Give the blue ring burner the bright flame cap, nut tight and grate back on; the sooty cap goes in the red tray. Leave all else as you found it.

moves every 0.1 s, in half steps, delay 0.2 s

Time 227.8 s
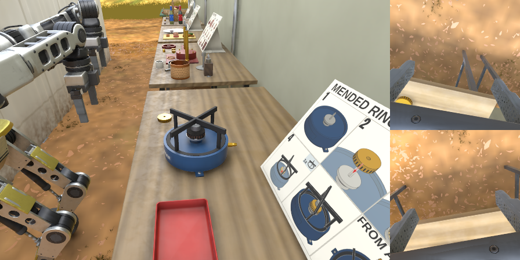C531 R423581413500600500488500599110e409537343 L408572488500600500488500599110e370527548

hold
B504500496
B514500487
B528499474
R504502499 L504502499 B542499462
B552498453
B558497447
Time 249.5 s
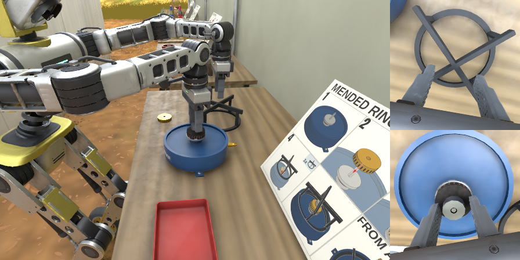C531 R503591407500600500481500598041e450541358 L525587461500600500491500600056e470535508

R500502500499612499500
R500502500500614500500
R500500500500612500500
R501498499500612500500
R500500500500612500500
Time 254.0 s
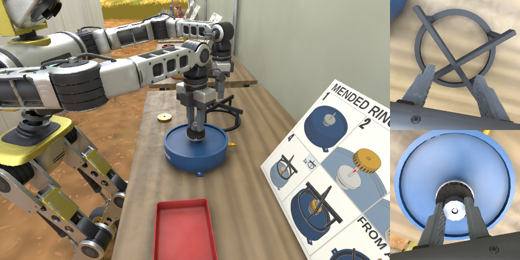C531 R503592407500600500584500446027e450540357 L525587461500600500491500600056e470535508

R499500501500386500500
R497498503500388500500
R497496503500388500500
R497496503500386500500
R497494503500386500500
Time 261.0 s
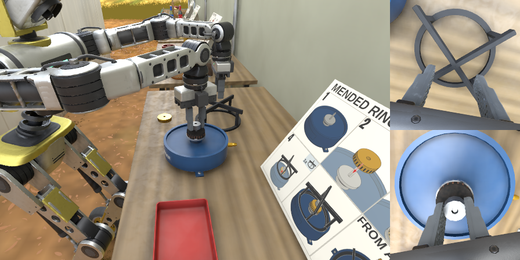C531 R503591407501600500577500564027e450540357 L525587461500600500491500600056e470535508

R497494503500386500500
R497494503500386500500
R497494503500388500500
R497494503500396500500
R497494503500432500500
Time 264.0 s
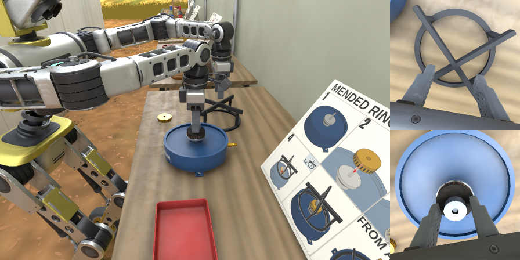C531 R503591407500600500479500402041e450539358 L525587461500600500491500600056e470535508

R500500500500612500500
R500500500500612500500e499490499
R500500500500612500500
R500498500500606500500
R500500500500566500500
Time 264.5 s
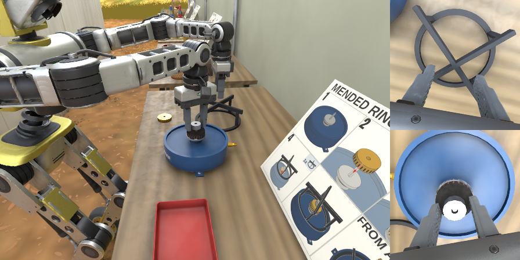C531 R503591407500600500405500469041e450537358 L525587461500600500491500600056e470535508

R500500500500524500500
hold
hold
R501500499499484501460
R501500499499464501500
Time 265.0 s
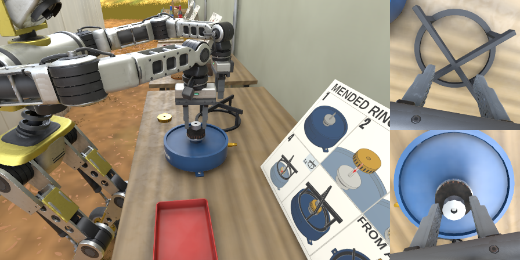C531 R503591407500600501400500498041e450537358 L525587461500600500491500600056e470535508

R500500500500432500500
R499500501501404499500
R499500501500390500500
R499500501500388500500
R500500500500386500500
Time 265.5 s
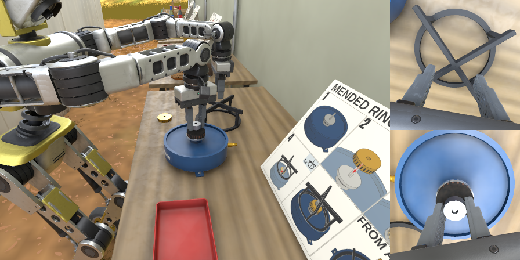C531 R503591407500600500423500436029e450538358 L525587461500600500491500600056e470535508

R500500500500386500500
R500500500501388501500
R499500501501388501500
R499500501500388500500
R500500503500386500500
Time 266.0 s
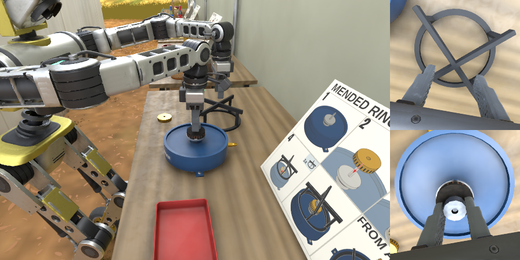C531 R503591407500600500517500401029e450539358 L525587461500600500491500600056e470535508

R500500503501386501500
R500500503501388501500
R500500503500388500500
R500500503501386501500
R500500503501386501500
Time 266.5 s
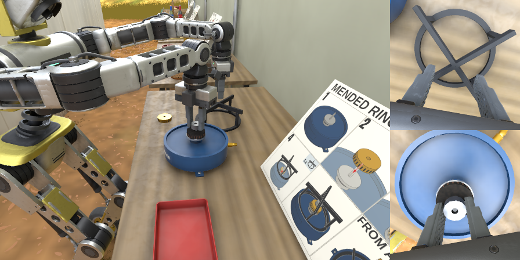C531 R503591407500600499594499465029e450540358 L525587461500600500491500600056e470535508

R500498503500388500500
R499496501501388501500
R497496503501388501500
R497494503500388500500
R497494503500386500500
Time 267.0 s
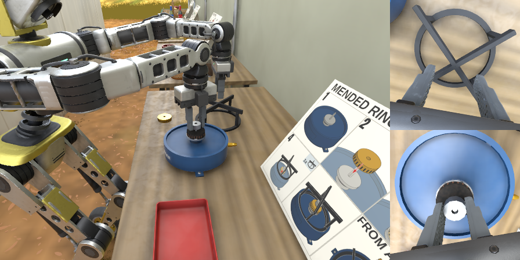C531 R503591407501600500577500563029e450540357 L525587461500600500491500600056e470535508

R499496501500386503500
R499498501500388503500
R499500501500388500500
R499500501500394500500
R499500501501434501500
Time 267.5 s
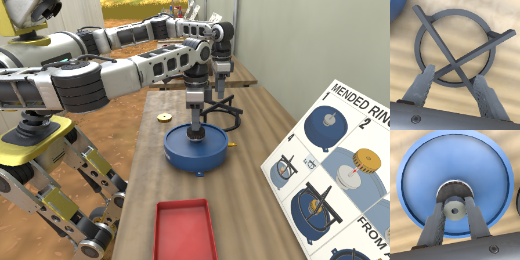C531 R503590407500600500484500599029e450540358 L525587461500600500491500600056e470535508

R499500501501476501500
hold
hold
R499482501
R499464499500502500500
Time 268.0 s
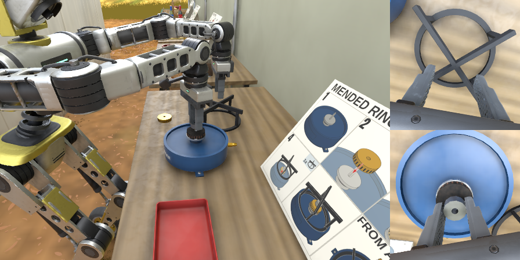C531 R503590407500600500455500589029e450541358 L525587461500600500491500600056e470535508

R500454492500508500500
R503460475500514500500
R507484448500524500500
R507508422500532500500
R509528410500536500500
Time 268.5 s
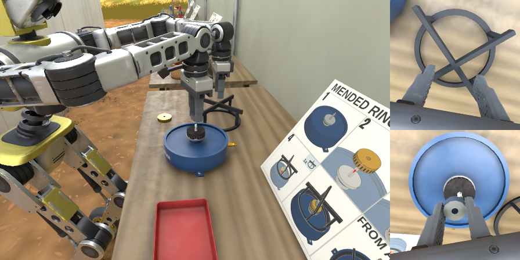C531 R504582401500600500465500594029e449536355 L525587461500600500491500600056e470535508

R510538405500538500500
R510546408499538501500
R509554412499538501500
R509566424500538500500
R506576438500538500500
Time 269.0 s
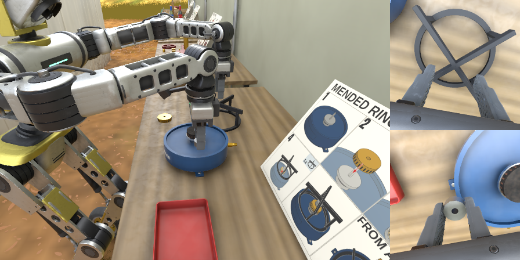C531 R506592377500600500499500600029e444542340 L525587461500600500491500600056e470535508

R503580458499536499500
R503574477499530499500
R501556490500518500500
R500536497
R500518500
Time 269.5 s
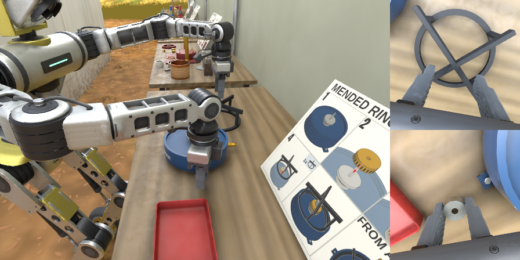C531 R507612367500600500527500596029e442551336 L525587461500600500491500600056e470535508

hold
hold
R501500501500500500540
R500500500500500500540
R500500500500500500540
R500500500500500500516
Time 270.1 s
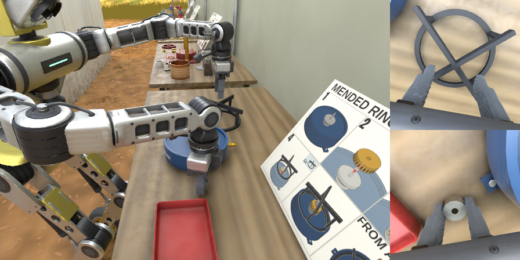C531 R507614367500600500528500596046e442552336 L525587461500600500491500600056e470535508

hold
hold
R500496503
R500478503
R500454503
R500426503
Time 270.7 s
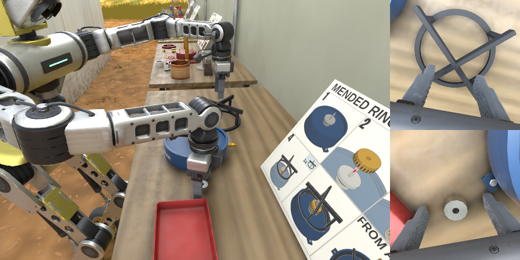C531 R507613366500600500528500596077e442552336 L525587461500600500491500600056e470535508

R500408503
R500398506
R499398510
R499400518
R497404528500500500500
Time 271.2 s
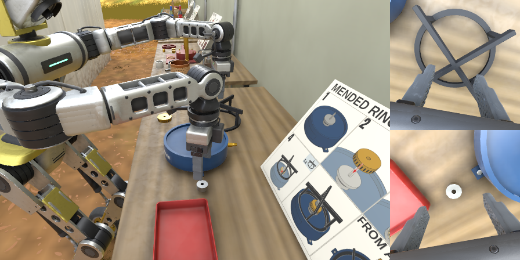C531 R507591368500600500528500596077e443540336 L525587461500600500491500600056e470535508

R494420542
R494444554
R494480568
R493512581
R491538585
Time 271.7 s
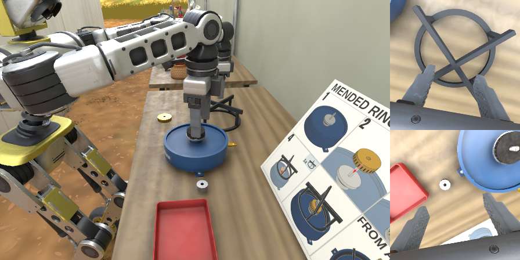C531 R506570378500600500528500596077e445531345 L525587461500600500491500600056e470535508

R491552585
R491560582
R493564578
R494564557
R497562531
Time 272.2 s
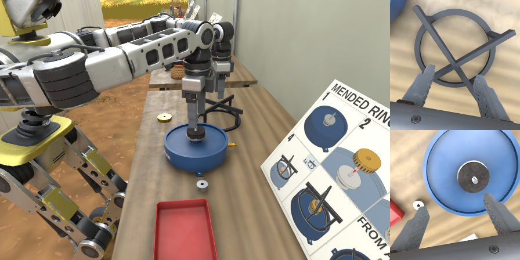C531 R504582401500600500528500596077e450538356 L525587461500600500491500600056e470535508

R499552513
R500538503
R500522500
hold
hold
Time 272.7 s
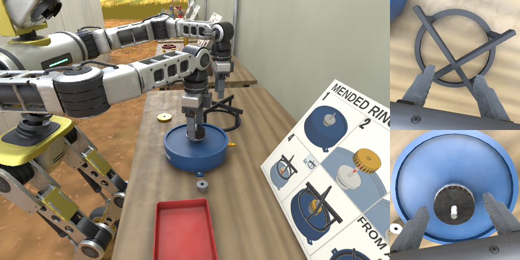C531 R503596407500600500528500596077e450544358 L525587461500600500491500600056e470535508

hold
R500498497500500500460
R501498499500500500460
R500500500500500500460
R499500501500500500490
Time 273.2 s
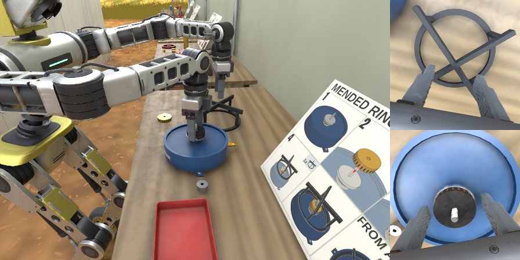C531 R503596407500600500528500596051e450544357 L525587461500600500491500600056e470535508

R500490500500500500490
R500470500500500500490
R500452500
R500442500
R499448490
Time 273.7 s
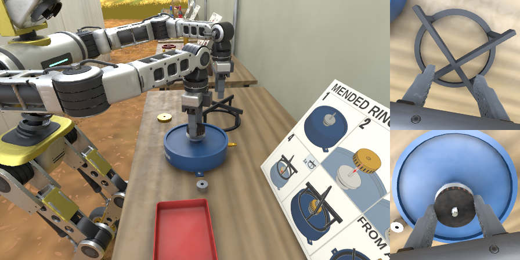C531 R503591407500600500528500596051e450541358 L525587461500600500491500600056e470535508

R497464469
R496484442
R493502417
R492514401
R490520397
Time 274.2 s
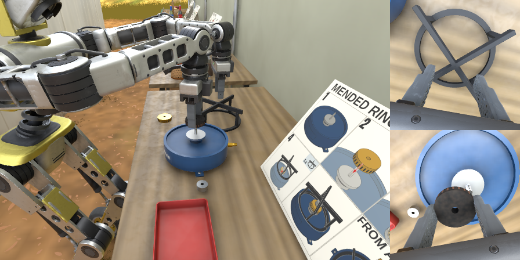C531 R502583395500600500528500596051e448538349 L525587461500600500491500600056e470535508

R492522398
R492522398e465506436
R492522398
R490520397
R490522397
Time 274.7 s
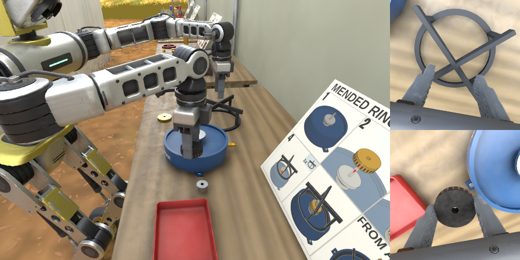C531 R500589368500600500528500596051e438540330 L525587461500600500491500600056e470535508

R493520397
R493522400
R492522401
R492522415
R494522441
